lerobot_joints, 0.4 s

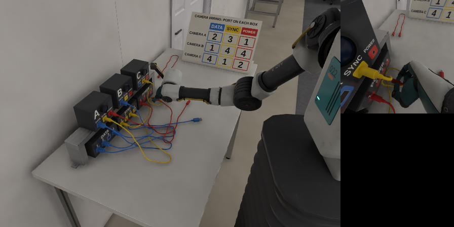R joints 21 26 61 -5 -63 119, 530 -544 20, 56 7 -82, -30 -91 -28, 1, tips 18 35 106, 18 57 108, 7 45 63, -10 43 56, -22 42 51. Torso joints 452. Base. Camera 356 435 722, 8 -78 -62, -99 -11 1
{"j1.pos": 20.7, "j2.pos": 25.6, "j3.pos": 61.2, "j4.pos": -5.0, "j5.pos": -62.6, "j6.pos": 119.1, "grip.pos": 1, "thumb_x.pos": 17.7, "thumb_y.pos": 34.9, "thumb_z.pos": 105.6, "index_x.pos": 18.5, "index_y.pos": 56.7, "index_z.pos": 107.7, "middle_x.pos": 6.6, "middle_y.pos": 45.5, "middle_z.pos": 62.6, "ring_x.pos": -10.0, "ring_y.pos": 42.9, "ring_z.pos": 55.8, "little_x.pos": -22.2, "little_y.pos": 41.6, "little_z.pos": 50.7, "t1.pos": 451.9, "forward.pos": 0.0, "left.pos": 0.0, "turn_left.pos": 0.0}

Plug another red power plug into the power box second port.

{"j1.pos": 21.7, "j2.pos": 25.3, "j3.pos": 59.5, "j4.pos": -5.6, "j5.pos": -61.9, "j6.pos": 118.4, "grip.pos": 0, "thumb_x.pos": 18.9, "thumb_y.pos": 37.9, "thumb_z.pos": 104.6, "index_x.pos": 19.5, "index_y.pos": 51.8, "index_z.pos": 104.7, "middle_x.pos": 6.6, "middle_y.pos": 45.5, "middle_z.pos": 62.5, "ring_x.pos": -10.0, "ring_y.pos": 43.1, "ring_z.pos": 55.7, "little_x.pos": -21.9, "little_y.pos": 41.6, "little_z.pos": 50.6, "t1.pos": 451.9, "forward.pos": 0.0, "left.pos": 0.0, "turn_left.pos": 0.0}
